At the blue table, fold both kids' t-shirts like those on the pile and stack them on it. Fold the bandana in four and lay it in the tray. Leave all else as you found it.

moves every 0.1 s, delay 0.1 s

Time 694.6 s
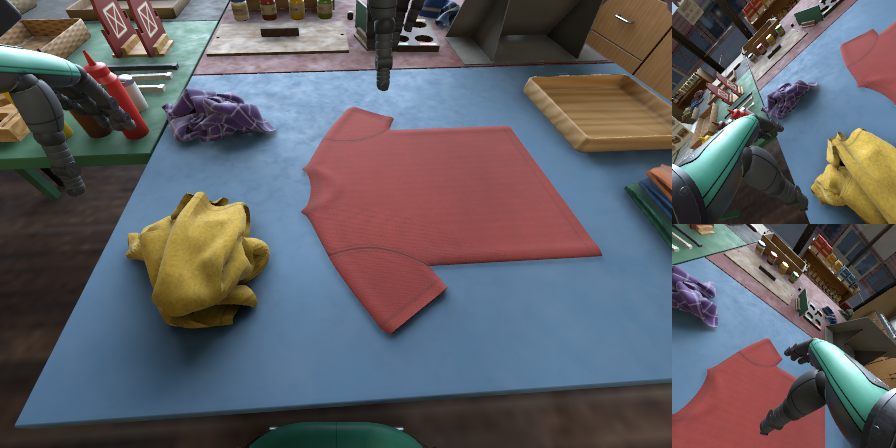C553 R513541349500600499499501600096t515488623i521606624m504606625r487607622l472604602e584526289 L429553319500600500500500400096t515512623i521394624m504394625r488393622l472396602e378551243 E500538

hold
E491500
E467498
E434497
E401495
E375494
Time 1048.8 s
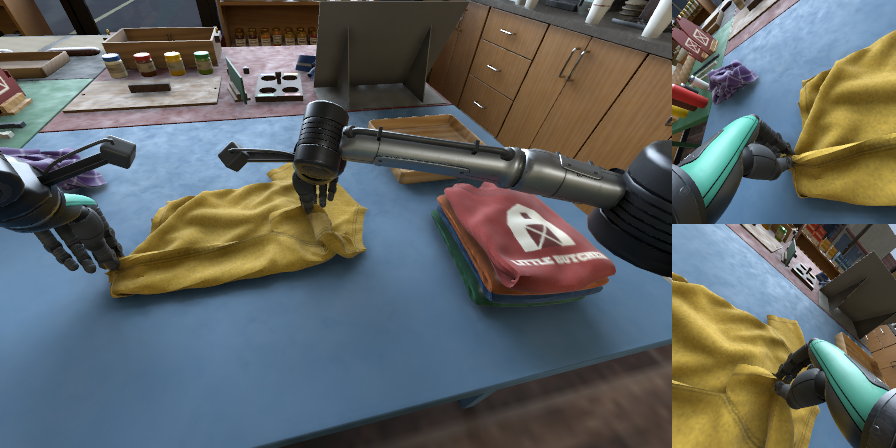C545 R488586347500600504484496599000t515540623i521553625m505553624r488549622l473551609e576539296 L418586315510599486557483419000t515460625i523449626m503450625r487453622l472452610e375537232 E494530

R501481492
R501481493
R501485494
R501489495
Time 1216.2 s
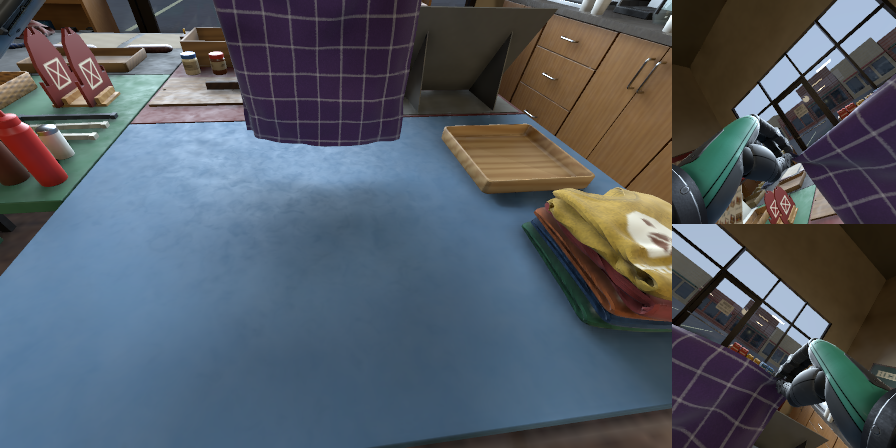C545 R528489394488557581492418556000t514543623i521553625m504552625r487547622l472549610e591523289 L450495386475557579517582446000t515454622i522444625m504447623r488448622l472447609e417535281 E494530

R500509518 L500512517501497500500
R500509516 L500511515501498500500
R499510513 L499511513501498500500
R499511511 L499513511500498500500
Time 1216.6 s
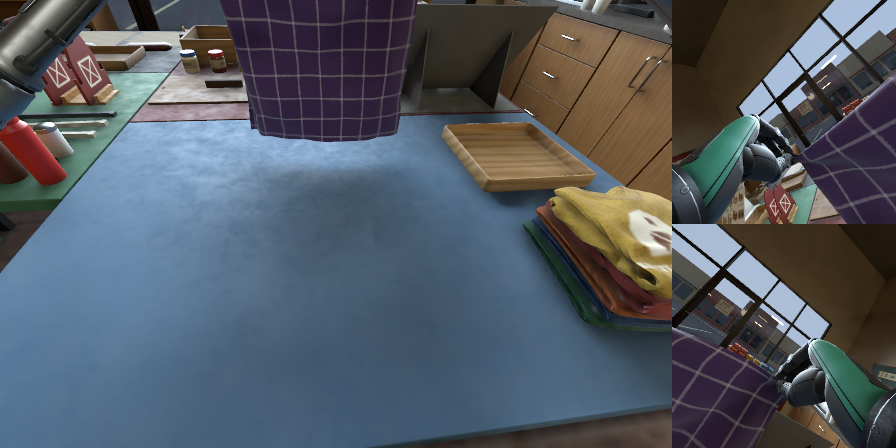C545 R528493402488556582491417555000t514543623i521552625m504552625r487547622l472549610e587523291 L450500393472556578519583447000t515454622i522444625m504447623r488448622l472447609e422535283 E494530

R500512511 L500513510
R500513508 L500513508500499500500
R500513505 L500513505500498500500
R500511499 L500511499
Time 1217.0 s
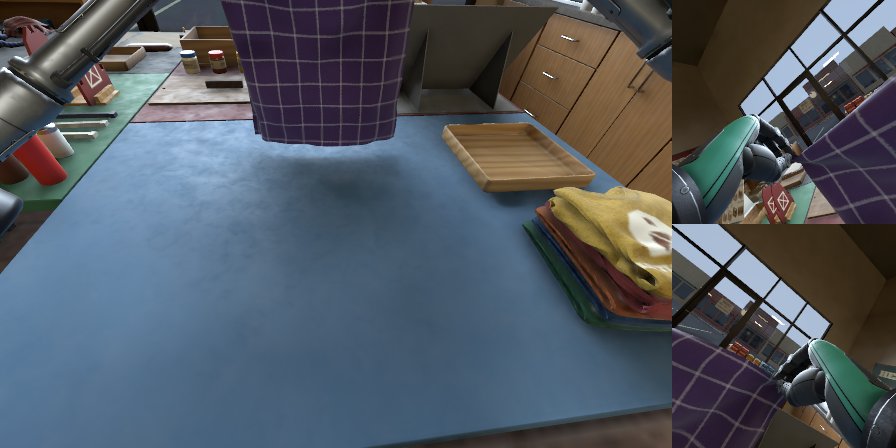C545 R527499406488556582492417555000t514543623i521552625m504552625r487547622l472549610e585526292 L449505398470556577520583448000t515454622i522444625m504447623r488448622l472447609e425536284 E494530

R500509493499499500500 L500508492500499500500
R501508487 L500507485499499499500e490505496
R501507482498498500500 L500507480498498499500
R502508478497498500500 L501507475497498499500
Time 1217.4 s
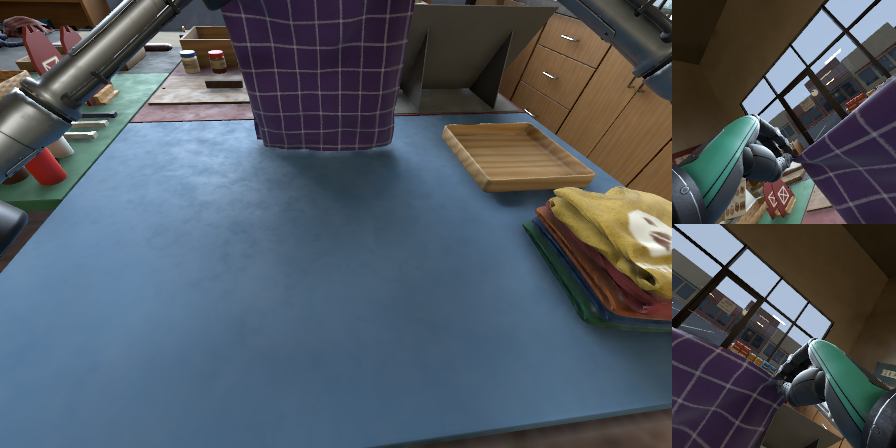C545 R527503404487557581491418556000t514543623i521552625m504552625r487547622l472549610e588529291 L449510396469557576522582448000t515454622i522444625m504447623r488448622l472447609e423539283 E494530

R502509476497498499500 L502509473497498499500
R502510476497498499500 L502509473497498499500
R501511476497497499500e519501488 L501510473497498499500
R501513476496497499500 L500512474496498499500e488508494
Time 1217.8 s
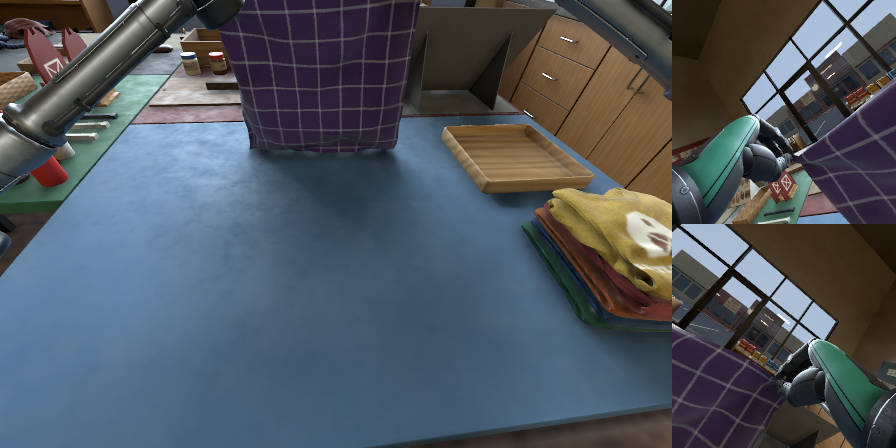C545 R528508395485560579489420559000t514543623i521553625m504552625r487547622l472549610e595531287 L450514385468560573524580445000t515454622i522444625m504447623r488448622l472447609e418544280 E494530

R501515476496498500500 L501515474496499498500e488508493
R502519476495498499500 L501517473496498498500e489509492
R502521476495497499500 L501521471495498498500
R502524475495497499500 L502523471495498498500
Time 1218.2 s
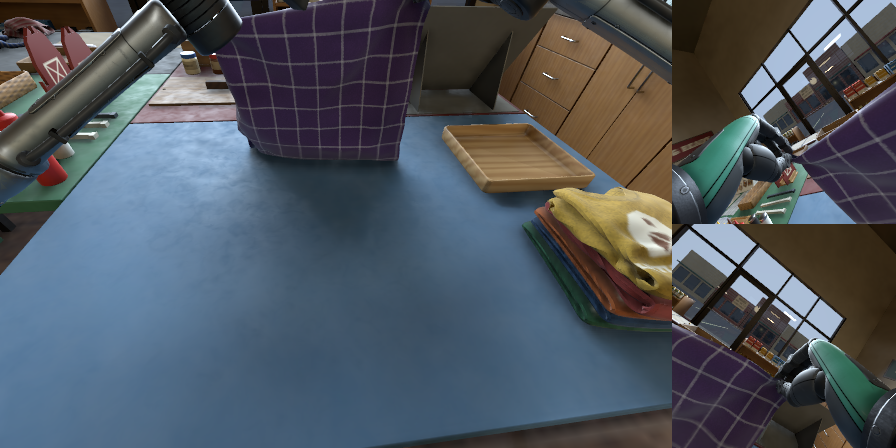C545 R529514384483564575486423563000t514543623i521553625m504552625r487547622l472549610e603532282 L451521374468564570528577442000t515454622i522444625m504447623r488448622l472447609e413548277 E494530

R501525475495497499500 L501524471495498498500
R501524476494497498500 L501523472494498498500
R501523476494498498500 L501523473494498498500
R501523477494498498500 L501522474495498498500e493509492
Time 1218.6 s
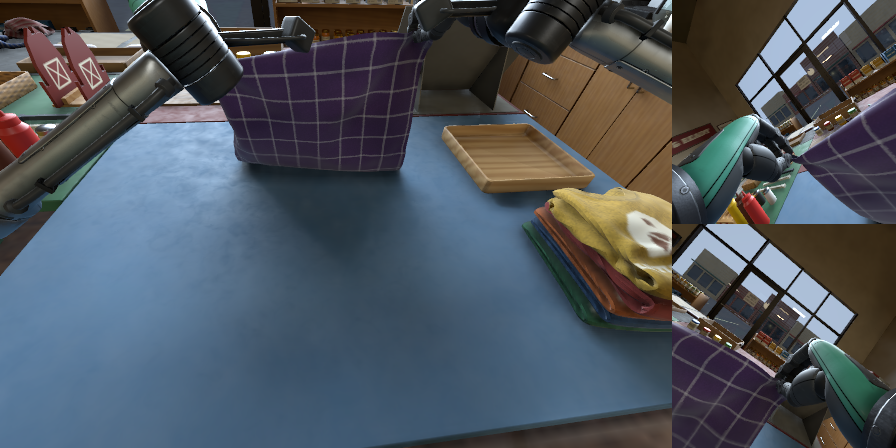C545 R529525374481569569482428567000t514543623i521553625m504552625r487547622l472549610e610535276 L452531361468570564531572438000t515454622i522443625m504447623r488448622l472447609e409554273 E494530

R501521479495498499500 L501521476495498498500e493507493
R501513487497498499500 L501513485496499498500
hold
R500500500499500500500
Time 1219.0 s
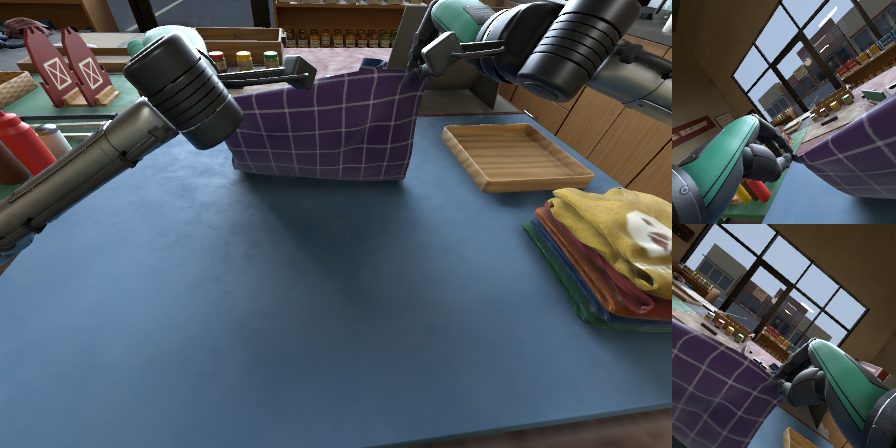C545 R530534365481574564479433571000t514543623i521553625m504552625r487547622l472549610e614536271 L452539352469574559535567434000t515454621i522443625m504447623r488448622l472447609e407557271 E494530

L499500500
hold
hold
hold
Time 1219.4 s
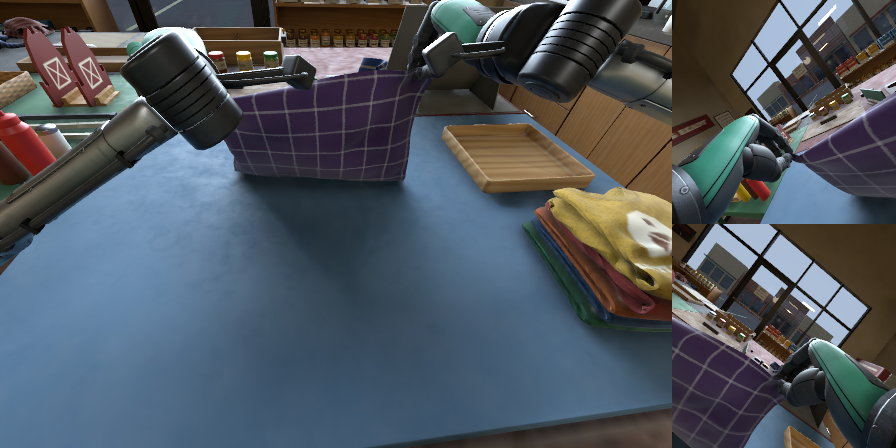C545 R530534365481575564479433572000t514543623i521553625m504552625r487547622l472549610e614536271 L452540352469575559535566434000t515454621i522443625m504447623r488448622l472447609e407557270 E494530

hold
hold
hold
hold
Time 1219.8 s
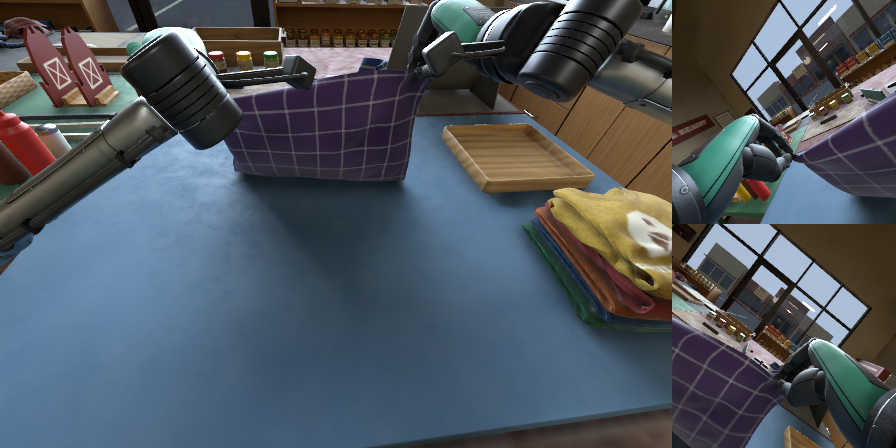C545 R530534365481575564479433572000t514543623i521553625m504552625r487547622l472549610e614536271 L452540352469575559535566434000t515454621i522443625m504447623r488448622l472447609e407557270 E494530

hold
hold
hold
hold
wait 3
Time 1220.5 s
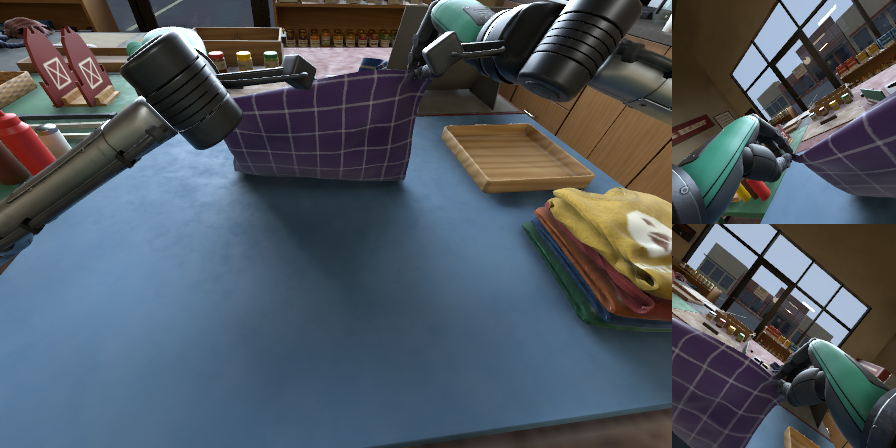C545 R530534365481575564479433572000t514543623i521553625m504552625r487547622l472549610e614536271 L452539352469575559535566434000t515454621i522443625m504447623r488448622l472447609e407557270 E494530

hold
hold
hold
hold
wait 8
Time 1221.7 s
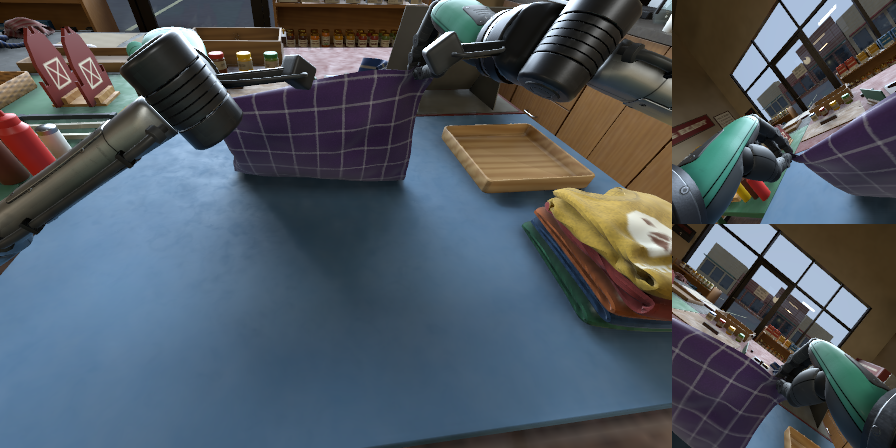C545 R530534365481575564479433572000t514543623i521553625m504552625r487547622l472549610e614536271 L452539352469575559535566434000t515454621i522443625m504447623r488448622l472447609e407557270 E494530

hold
hold
hold
hold
hold
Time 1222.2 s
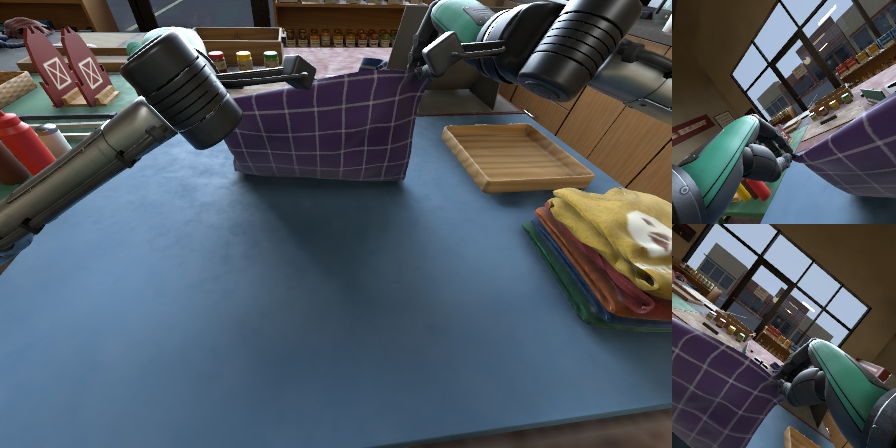C545 R530534365481575564479433572000t514543623i521553625m504552625r487547622l472549610e614536271 L452539352469575559535566434000t515454621i522443625m504447623r488448622l472447609e407557270 E494530

hold
hold
hold
hold
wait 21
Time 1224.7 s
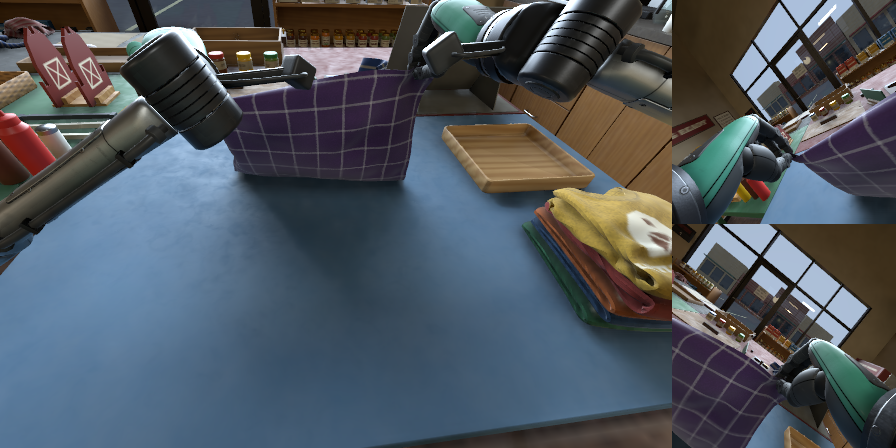C545 R530534365481575564479433572000t514543623i521553625m504553625r487547622l472549610e614536271 L452539352469575559535566434000t515454621i522443625m504447623r488448622l472447609e407557270 E494530

hold
hold
hold
hold
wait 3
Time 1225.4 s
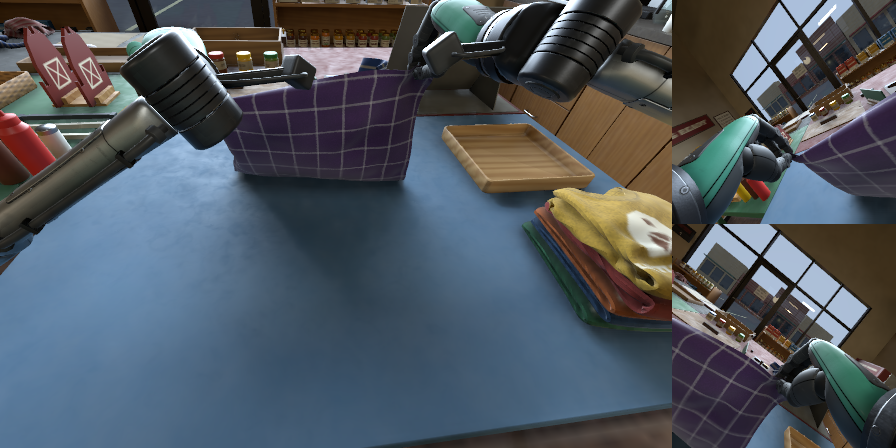C545 R530534365481575564479433572000t514543623i521553625m504553625r487547622l472549610e614536271 L452539352469575559535566434000t515454621i522443625m504447623r488448622l472447609e407557270 E494530

hold
hold
hold
hold
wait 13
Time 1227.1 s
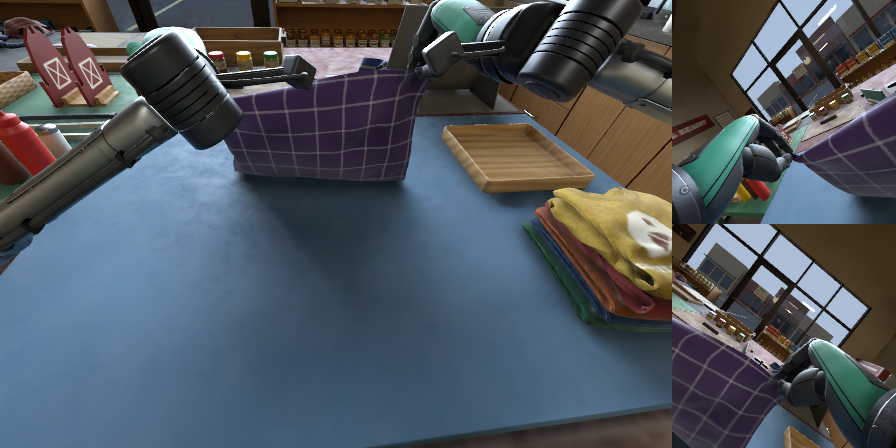C545 R530534365481575564479433572000t514543623i521553625m504553625r487547622l472549610e614536271 L452539352469575559535566434000t515454621i522443625m504447623r488448622l472447609e407557270 E494530

hold
hold
hold
hold
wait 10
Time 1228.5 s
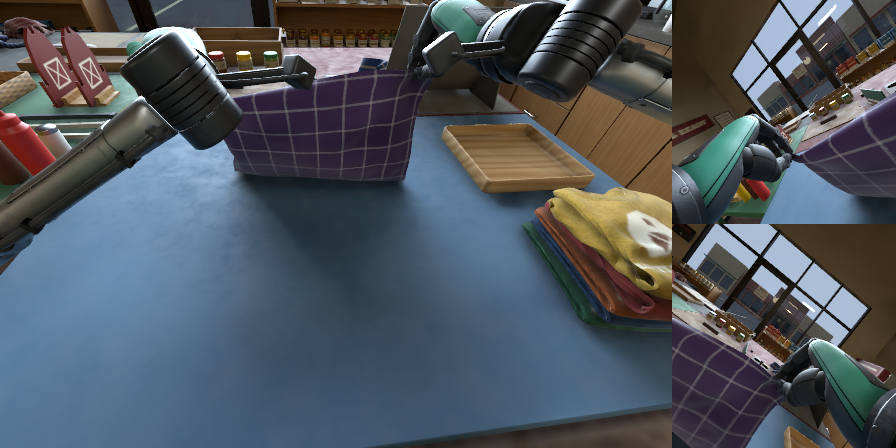C545 R530534365481575564479433572000t514543623i521553625m504553625r487547622l472549610e614536271 L452539352469575559535566434000t515454621i522443625m504447623r488448622l472447609e407557270 E494530

hold
hold
hold
hold
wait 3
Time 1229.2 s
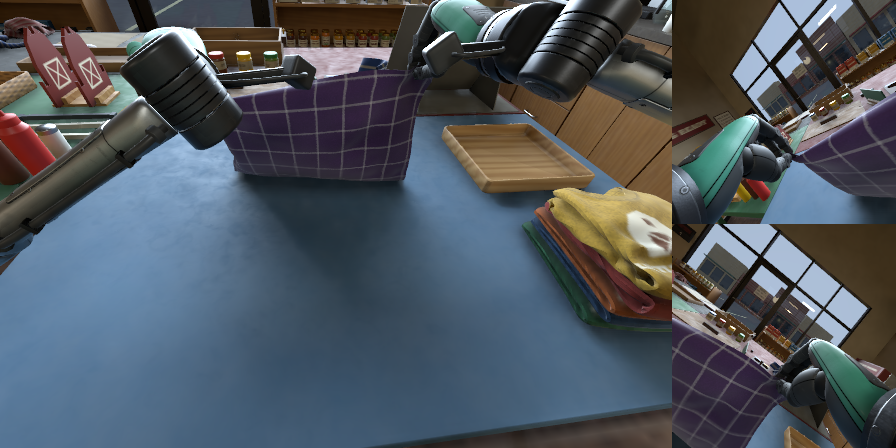C545 R530534365481575564479433572000t514543623i521553625m504553625r487547622l472549610e614536271 L452539352469575559535566434000t515454621i522443625m504447623r488448622l472447609e407557270 E494530

hold
hold
hold
hold
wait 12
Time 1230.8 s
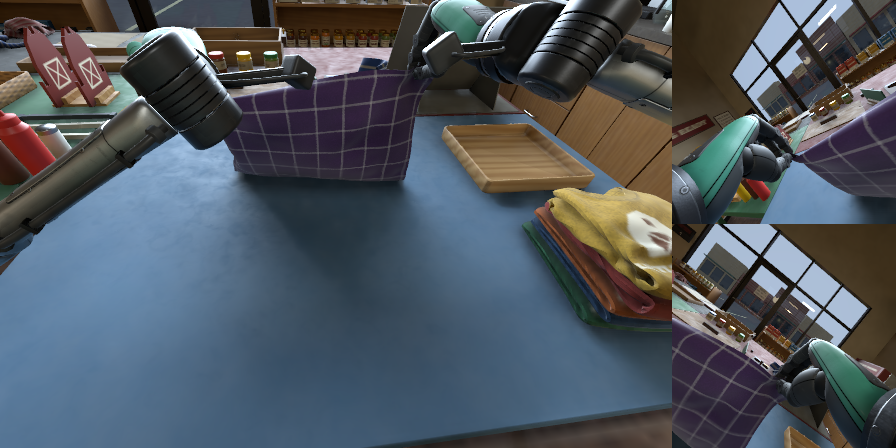C545 R530534365481575564479433572000t514543623i521553625m504553625r487547622l472549610e614536271 L452539352469575559535566434000t515454621i522443625m504447623r488448622l472447609e407557270 E494530

hold
Le498496500
L501499500e492484501
Le487473501
Le486468500
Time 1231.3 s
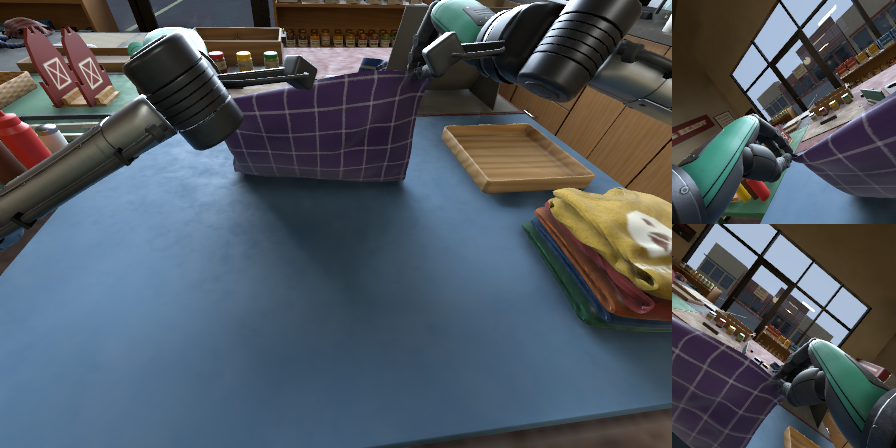C545 R530534365481575564479433572000t514543623i521553625m504553625r487547622l472549610e614536271 L452539352469575559535567434000t515454621i522443625m504447623r488448622l472447609e406555271 E494530

Le488467499
L500500499e490467498
Le492468498
Le494468498
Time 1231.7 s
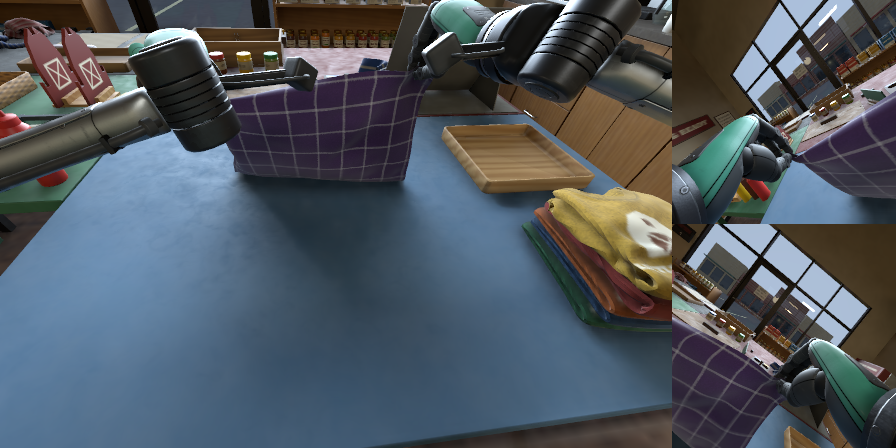C545 R530534365481575564479433572000t514543623i521553625m504553625r487547622l472549610e614536271 L452540352469574559535567434000t515454621i522443625m504447623r488448622l472447609e401541270 E494530

Le497471498
hold
hold
hold
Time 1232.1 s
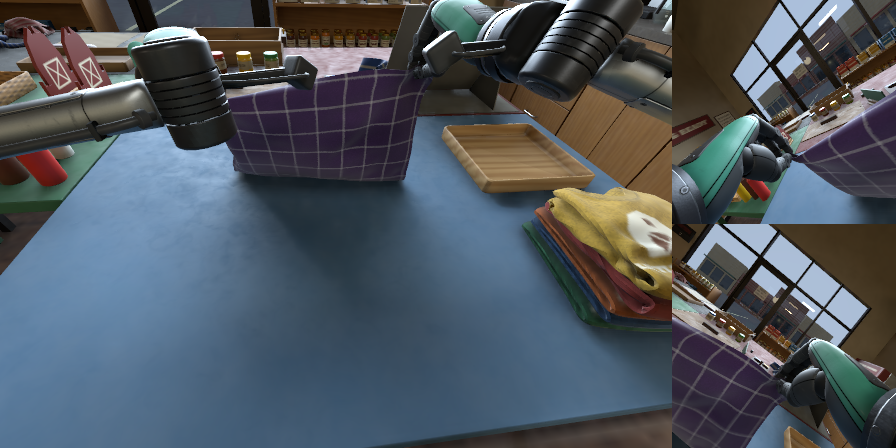C545 R530534365481575564479433572000t514543623i521553625m504553625r487547622l472549610e614536271 L452539352469575559535567434000t515454621i522443625m504447623r488448622l472447609e399530270 E494530

hold
hold
hold
hold
hold
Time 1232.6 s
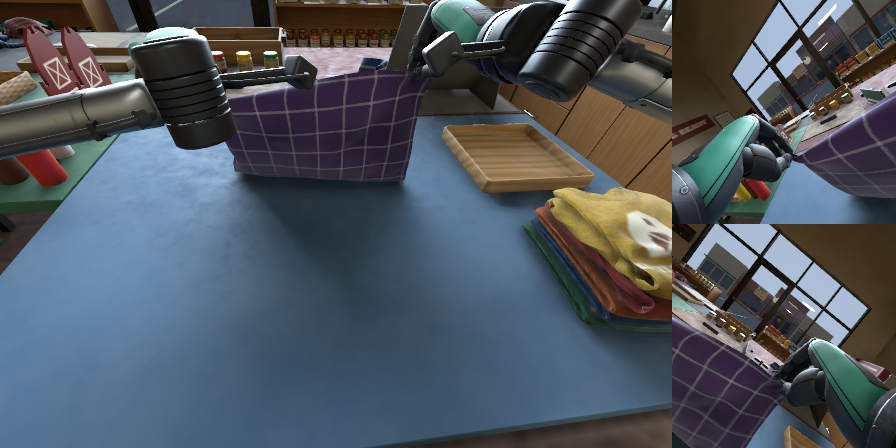C545 R530534365481575564479433572000t514543623i521553625m504553625r487547622l472549610e614536271 L452539352469575559535566434000t515454621i522443625m504447623r488448622l472447609e399530269 E494530

hold
hold
hold
hold
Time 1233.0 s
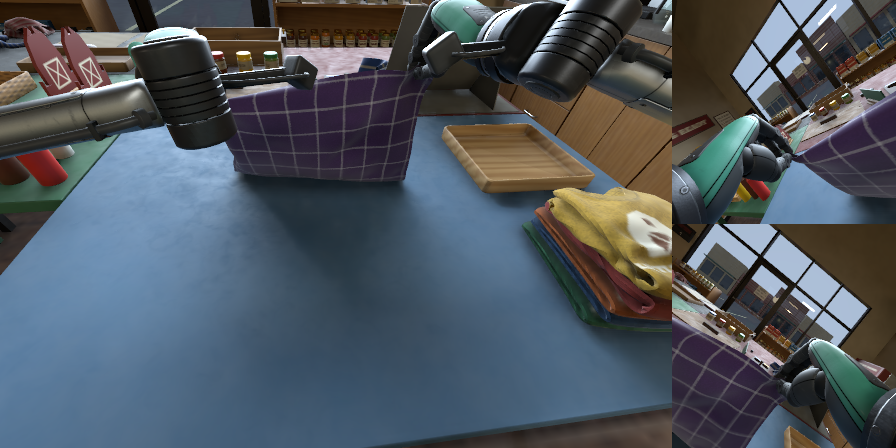C545 R530534365481575564479433572000t514543623i521553625m504553625r487547622l472549610e614536271 L452539352469575559535566434000t515454621i522443625m504447623r488448622l472447609e399530270 E494530

hold
hold
hold
hold
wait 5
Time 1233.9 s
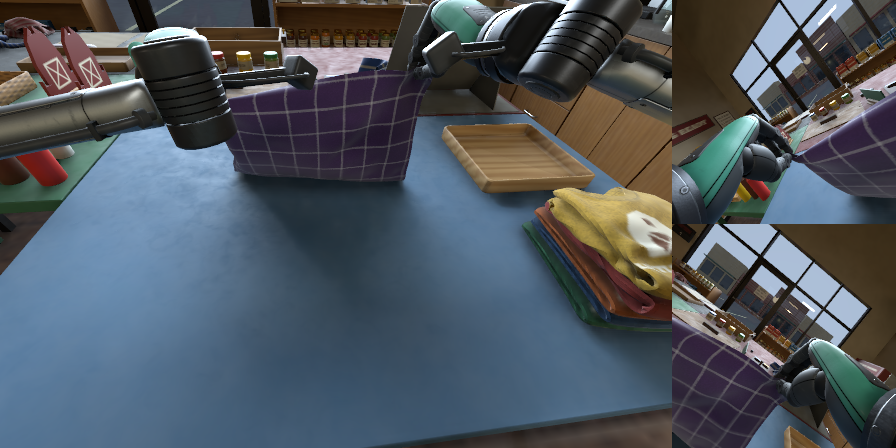C545 R530534365481575564479433572000t514543623i521553625m504553625r487547622l472549610e614536271 L452539352469575559535566434000t515454621i522443625m504447623r488448622l472447609e399530270 E494530

hold
hold
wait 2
R501509491498499499500 L501509490498501499500
R501519482496498498500 L501518480496501498500e491504493
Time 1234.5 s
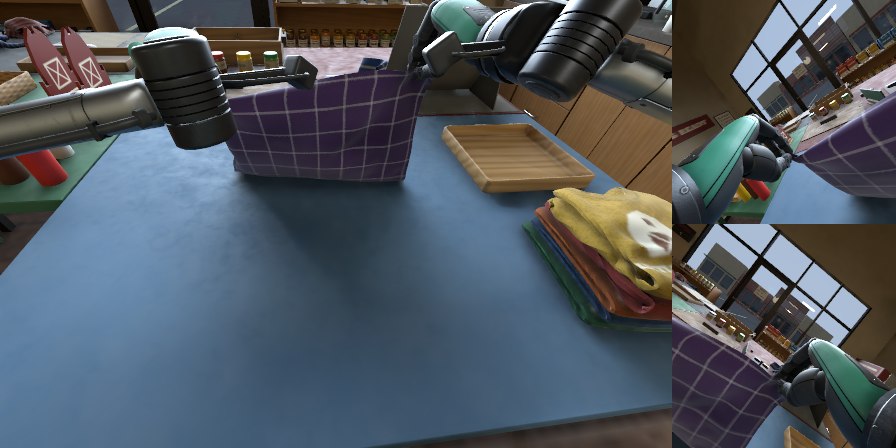C545 R530534365481575564479433572000t514543623i521553625m504553625r487547622l472549610e614536271 L452539352469575559535566434000t515454621i522443625m504447623r488448622l472447609e399530270 E494530

R501523478494498498500 L500522475495501498500
R501522478494498499500 L500521476494501498500
R501522479494498498500 L501522478494501497500
R501523480494499498500 L501522479494501497500
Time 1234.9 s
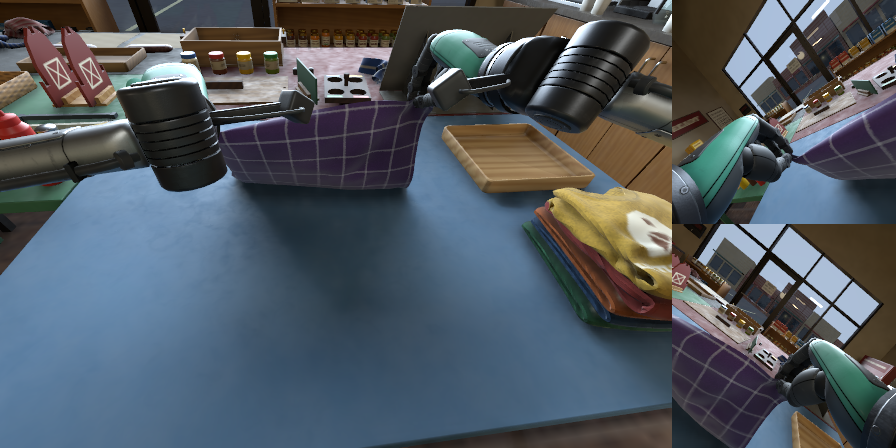C545 R531544356481580557475440576000t514543623i521553625m504553625r487547622l472549610e618537264 L453549341473580554536560428000t515454621i522443625m504447623r488448622l472447609e395534266 E494530

R501523480493500498500 L500522479494501497500
R500522480494500498500 L500523479494501498500e494506493
R501523479494500498500 L501523479494501498500e494505493
R501523479493500498500 L501524479493501497500e494507493
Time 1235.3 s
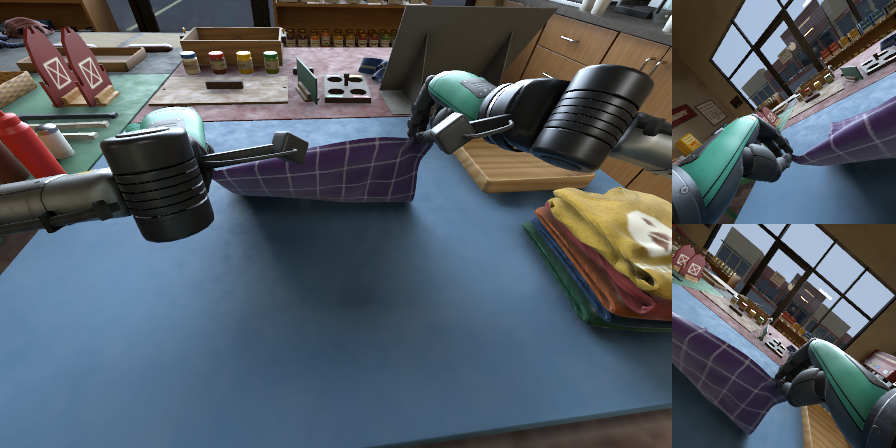C545 R531553348483585551473447580000t514543623i521553625m504553625r487547622l472549610e620537261 L453558333477585548537553424000t515454621i522443625m504447623r488448622l472447609e392536263 E494530

R501523480493500498500 L501524480493501497500e494508493
R500523480493500498500 L500524481494501497500e494508492
R500521481494500498500 L500522482494501497500
R501521481494500497500 L501521482493501497500
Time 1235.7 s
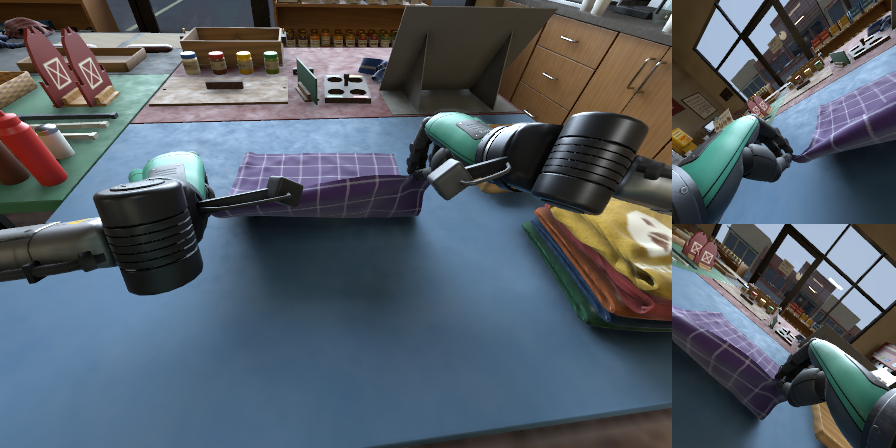C545 R531563339485589542472455585000t514543623i521553625m504553625r487547622l472549610e622538258 L454569325481589541538545419000t515454621i522443625m504447623r488448622l472447609e390540260 E494530

R501520483493500497500 L501518484493502498500
R501518485493500498500 L500515485493502498500
R500518485493500498500 L500513486493501497500
R500518485492499498500 L500511486493501497500
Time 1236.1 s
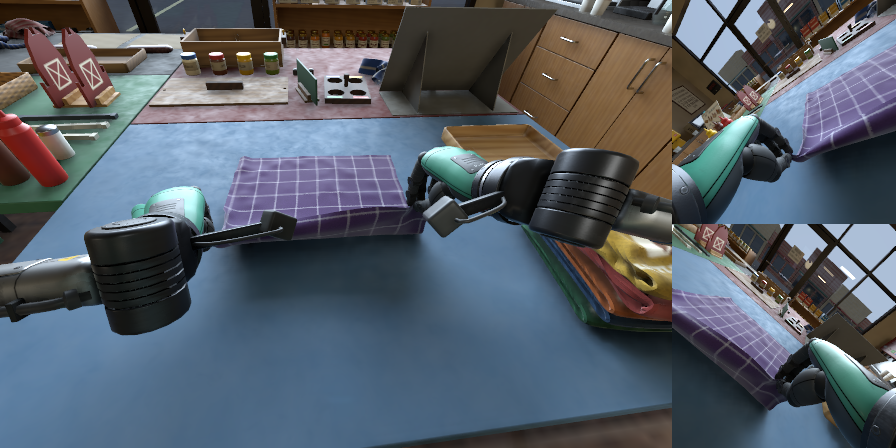C545 R532572331489593534471464589000t514543622i521553625m504553625r487547622l472549610e623538256 L454577317486594532537535414000t515454621i522443625m504447623r488448622l472447609e388543257 E494530

R500517486492499497500 L500509487492501497500
R500517487492500497500 L500509488492501496500
R500516488492500497500 L500508489492501497500
R500514490492500498500 L500506490493501497500
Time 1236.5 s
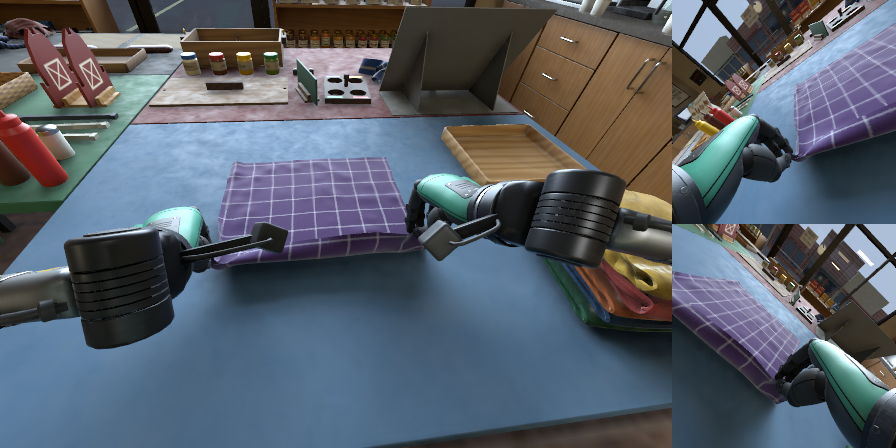C545 R532579325492597523469476592000t514543622i521553626m504553625r487547622l472549610e623539256 L455582312491597522538524410000t515454621i522443625m504447623r488448622l472447609e386544254 E494530

R500510492494500498500 L500504492494501498500
R501507494496500498500e499497503 L500503495496501498500
R500504497497500499500 L500502498498501499500e498497498
hold
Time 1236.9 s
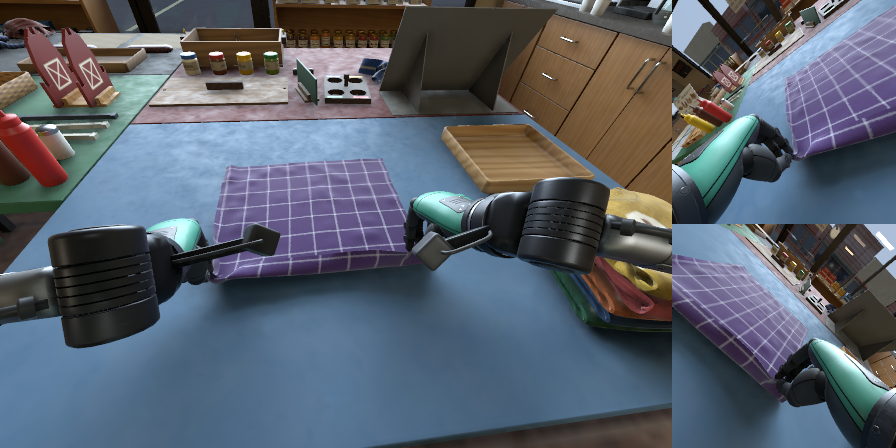C545 R533584321495599514468485594000t514543622i521553626m504553625r487547622l472549610e622539257 L455584308495599514537515408000t515454621i522443625m504447623r488448622l472447609e385544252 E494530

R500499500500500500500 L500499500
hold
hold
hold
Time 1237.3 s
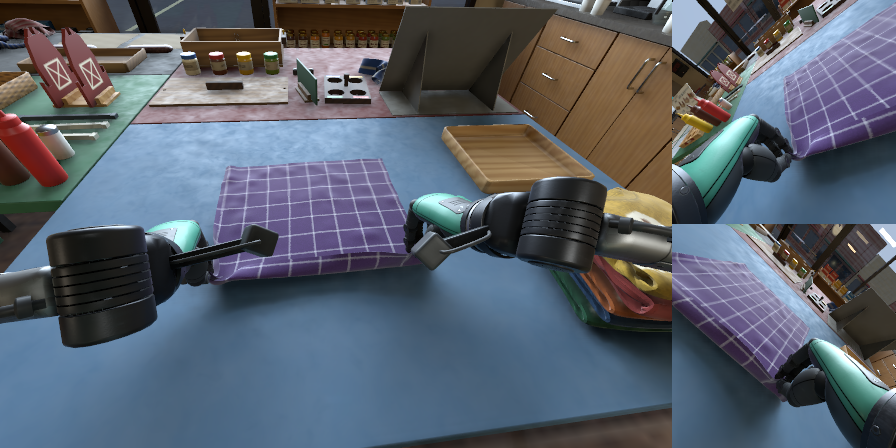C545 R532585321495599513468486594000t514543622i521553626m504553625r487547622l472549610e622539257 L455585308495599513537514408000t515454621i522443625m504447623r488448622l472447609e384543252 E494530

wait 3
R500495499 L500495499499501500500
R500488498499501500500 L500489499499502500500
R500482498498501499500 L500484498498503499500
R500479498497501499500 L499482498498504499500
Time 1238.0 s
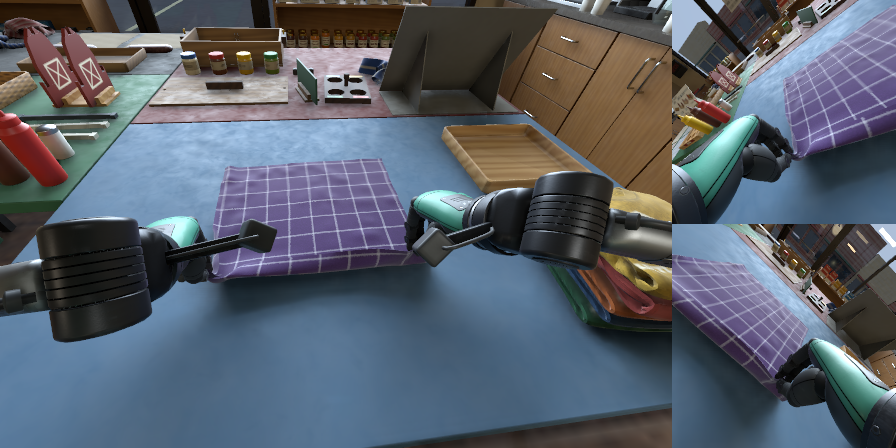C545 R533582320495599513469486594000t514543622i521553626m504553625r487547622l472549610e622538257 L455583308495599512535513407000t515454621i522443625m504447623r488448622l472447609e384542252 E494530

R500476497497501499500 L499479498498504499500
R500474496497501499500 L499478498497504499500
R500474496497501499500 L500478497497504499500
R500475496498502500500 L500478497498504500500
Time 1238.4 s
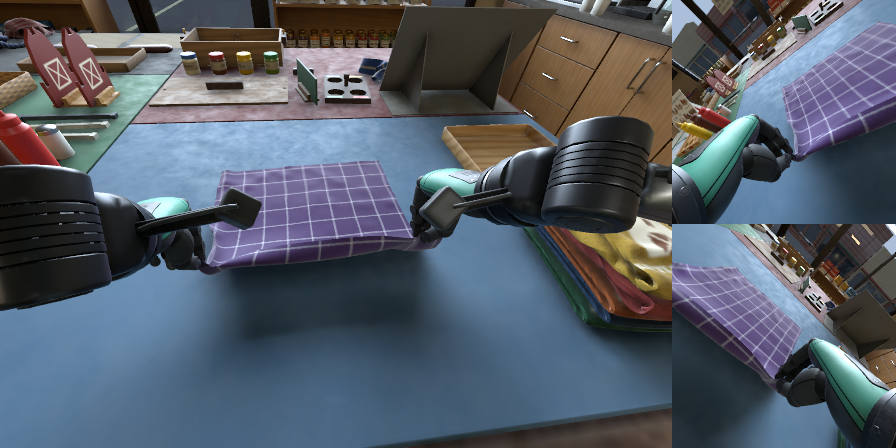C545 R533573319497600509470491595000t514543622i521553626m504553625r487547622l472549610e621536259 L455574307498600509530509405000t515454621i522443625m504447623r488448622l472447609e383539250 E494530

R500475496498502500500 L499479497498504500500
R500476495498502499500 L499479497498503500500e498487498
R500475494498502499500 L499478496497503499500e497488497
R500474494498502499500 L499477495497504499500
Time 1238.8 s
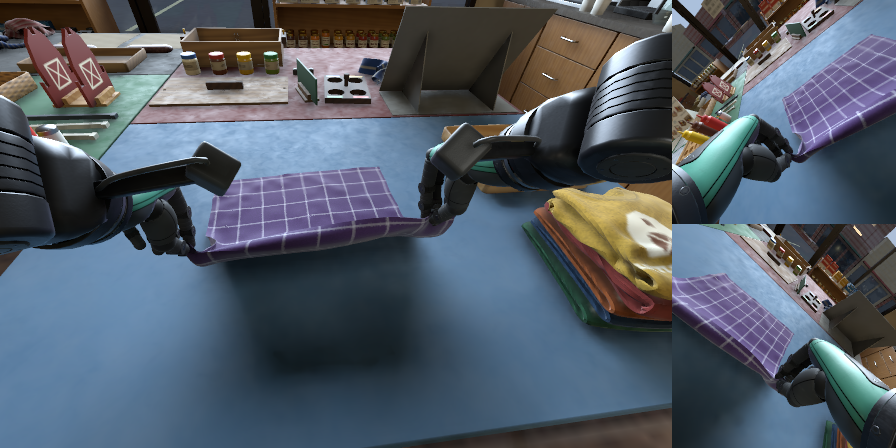C545 R533562317498600506473494596000t514543622i521553626m504553625r487547622l472549610e620533262 L455565305498600506525506403000t515454621i522443625m504447623r488448622l472447609e382534249 E494530

R500474493498502499500 L499477495498504500500
R500474493498502500500 L500477495498503500500
R500475493498502500500 L500478494498503500500
R501476493498503499500 L499479495498503500500
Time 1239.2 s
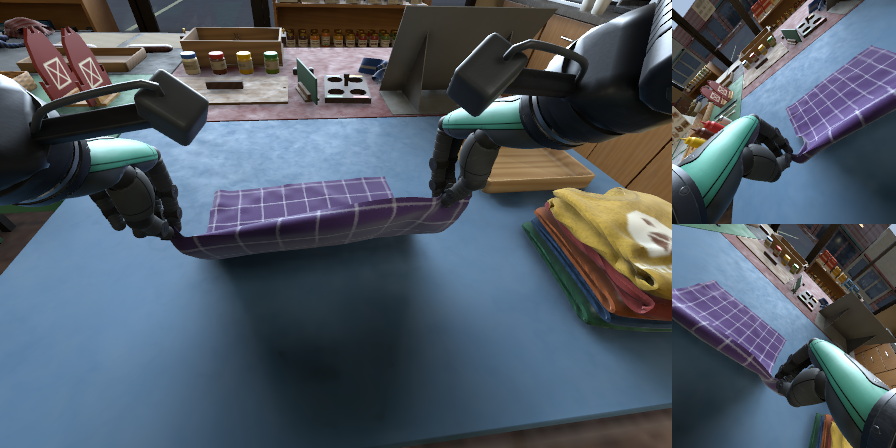C545 R533551314499600503476496597000t514543622i521553626m504553625r487547622l472549610e618530265 L454555303499600503520503402000t515454621i522443625m504447623r488448622l472447609e382531249 E494530

R500478493498502499500 L499481496499503500500
R500481495498502500500 L500483496499502499500
R500486496 L500488496
R500490496e498493501 L500491497499501500500
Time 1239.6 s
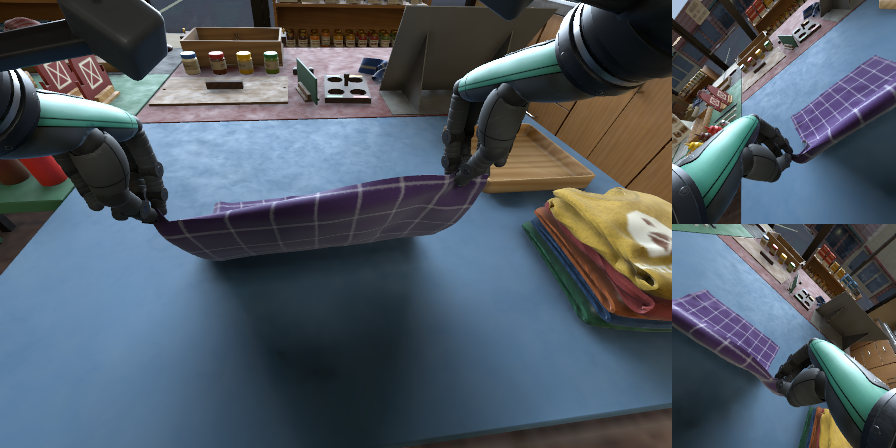C545 R533541311499600501479499598000t514543622i521553626m504553625r487547622l472549610e615526268 L454546300500600501516501401000t515454621i522443625m504447623r488448622l472447609e382528249 E494530

R500494498 L500495499
hold
hold
hold
hold
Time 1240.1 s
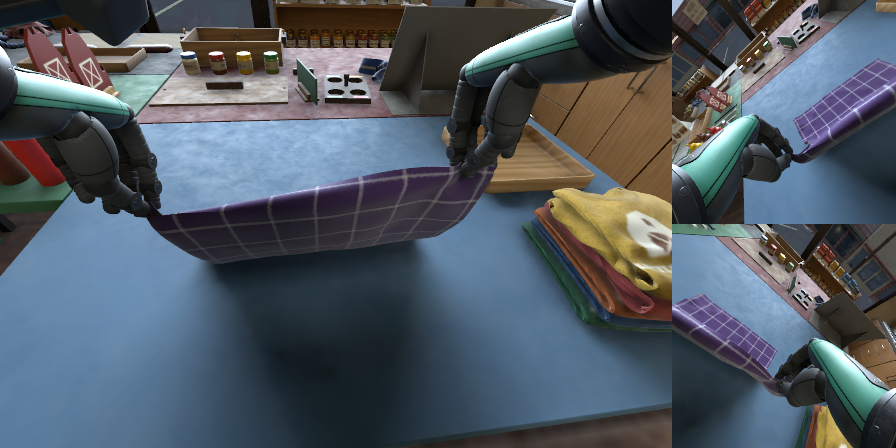C545 R533539311499600500479500598000t514543622i521553626m504553625r487547622l472549610e615525268 L454545300500600500515500401000t515454621i522443625m504447623r488448622l472447609e382527249 E494530

hold
R500500500500501500500
R500500501 L499499501 B499500500
R500499503 L499499502 B497500500
R500499504 L499500503 B496500500
R500499504 L500500504 B495500500
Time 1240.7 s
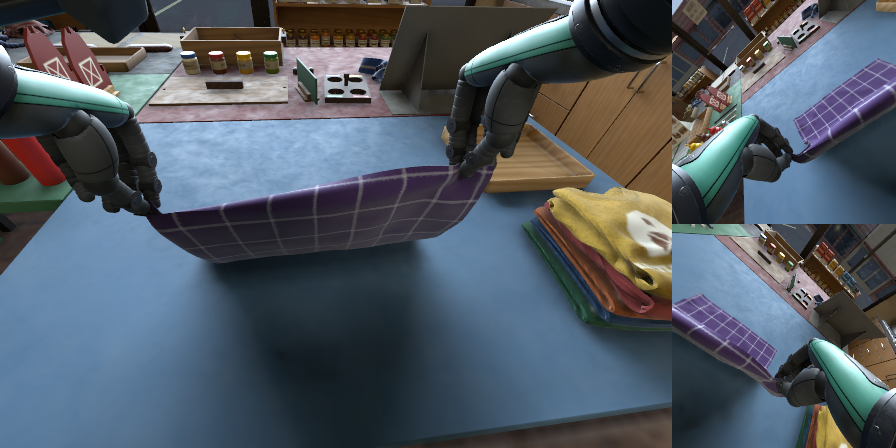C545 R533539311499600500480500598000t514543622i521553626m504553625r487547622l472549610e615525268 L454545300500600500515500401000t515454621i522443625m504447623r488448622l472447609e382527249 E494530

R499500506 L500500507 B493500500
R499500508 L499499508 B492500500
R499499508 L499499508 B491500500
R499499509 L499499509 B490500500
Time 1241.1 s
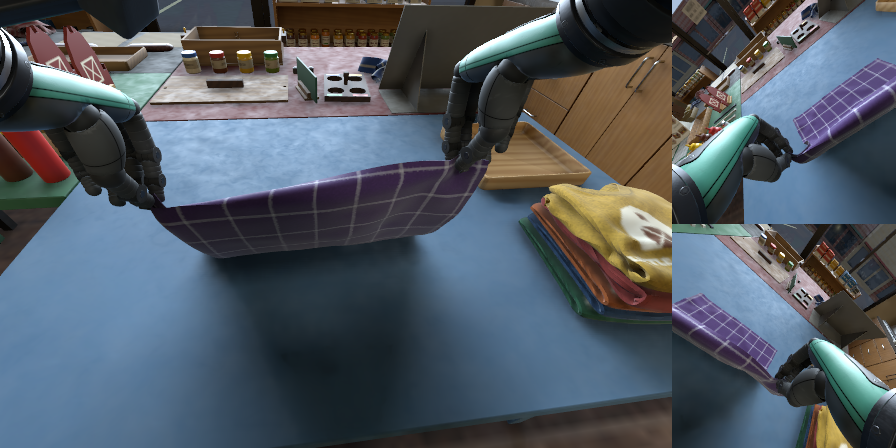C545 R532539314500600500480500598000t514543622i521553626m504553625r487547622l472549610e614525270 L454545303500600500515500401000t515454621i522443625m504447623r488448622l472447609e383527250 E494530

R499499510 L499500511 B489500500
R499499511 L499500512 B488500500
R499500513 L498500513 B487500500
R499500514 L498499513 B486500500
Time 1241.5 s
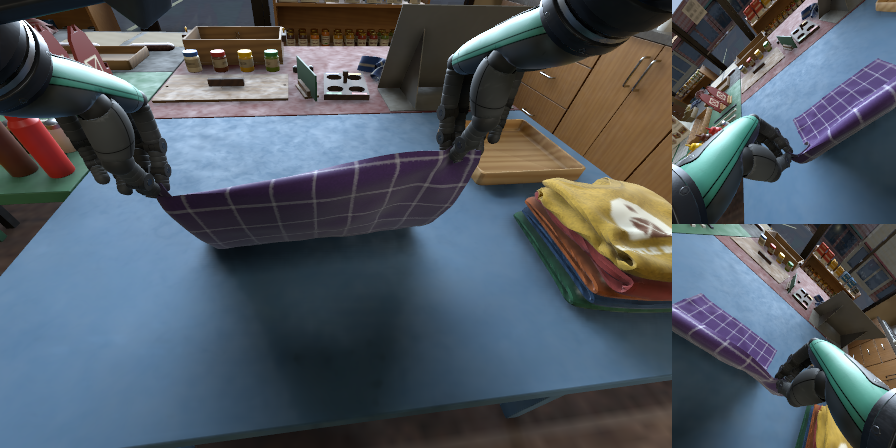C545 R532539319500600500480500598000t514543622i521553626m504553625r487547622l472549610e613526272 L453545308500600500515500401000t515454621i522443625m504447623r488448622l472447609e384528252 E494530

R499499514 L498499514 B485500500
R499499515 L499500515e501499503 B484500500
R499499515 L499500515e503497504 B484500500
R498500515 L498499515 B484500500
